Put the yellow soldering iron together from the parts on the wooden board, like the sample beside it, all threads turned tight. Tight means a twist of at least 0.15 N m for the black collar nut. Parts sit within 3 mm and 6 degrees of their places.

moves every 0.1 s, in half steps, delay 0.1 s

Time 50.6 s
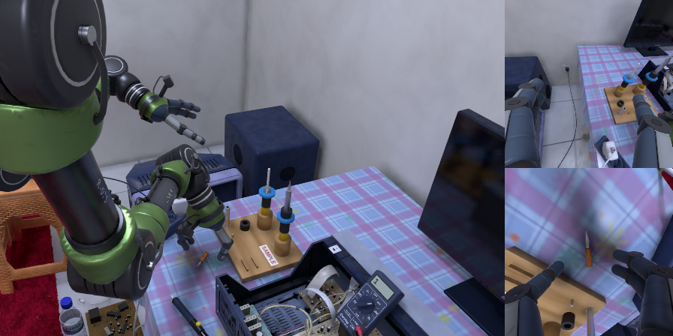C535 R480692436495600501407494537065t500457643i512540642m488538641e454620356 L470638492585550518521500402126t500575646i512426647m488426646e381623421

Rt500511489i500489491m500490493
Rt500511493i500490496m500490497
Rt500510498i500491499m500489499
Rt500511499i500494499m500494499
Rt500505500i500495500m500495500
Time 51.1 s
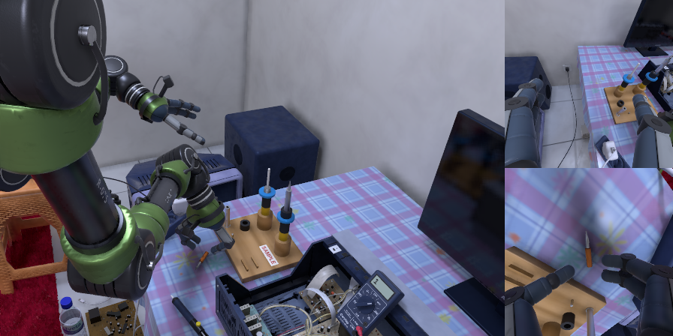C535 R480692437495600501407494537034t500473630i512525631m488523631e454620356 L470638492585550518521500402126t500575646i512426647m488426646e381623421

Rt500503500i500498500m500499500
Rt500501499i500498500m500498500
R498502499t500502500i500497500
R498506499t500502499i500498499
R498510499t500505498i500497499m500497499
R499518497t500501500i500499500m500499500
R499526497t500503499i500498499m500498499
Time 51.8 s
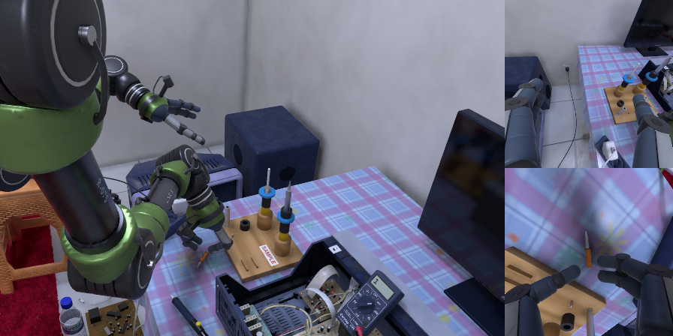C535 R480692437495600501407494537020t500481629i512518630m488518630e454619357 L470638492585550518521500402126t500575646i512426647m488426646e381623421

R499532497t500498501i500500501m500501500
R499534497t500499501
R501530498m500501501
R499526497
R499518497
